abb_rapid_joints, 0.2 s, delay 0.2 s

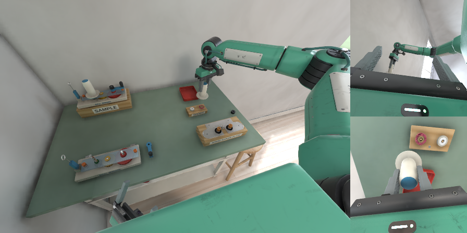R joints 98 50 -101 87 -85 85 21, 652 -346 114, 1 0 -100, -26 96 0, 35. L joints -47 4 -18 127 145 -61 -136, 239 54 97, 48 -52 70, -80 -59 11, 110. Torso joints 577. Base. Head -17 48. Camera 128 -25 546, 64 -19 -75, -29 -96 0
T_ROB_R: MoveAbsJ [98.0,50.5,-101.0,87.2,-85.1,85.1,20.8], vmax, fine, tool0;
T_ROB_R: g_MoveTo 34.9;
T_ROB_L: MoveAbsJ [-46.9,3.7,-17.5,126.7,144.9,-60.9,-135.9], vmax, fine, tool0;
T_ROB_L: g_MoveTo 110.0;
Set_torso [577.0];
Set_base [0.0,0.0,0.0];
Set_head [-16.9,48.0];

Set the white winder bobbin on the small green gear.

T_ROB_R: MoveAbsJ [99.7,46.0,-100.9,97.1,-84.0,85.0,34.9], vmax, fine, tool0;
T_ROB_R: g_MoveTo 25.2;
T_ROB_L: MoveAbsJ [-46.9,3.7,-17.5,126.6,144.9,-61.0,-136.0], vmax, fine, tool0;
Set_base [0.0,-0.1,0.0];
Set_head [-16.8,48.0];
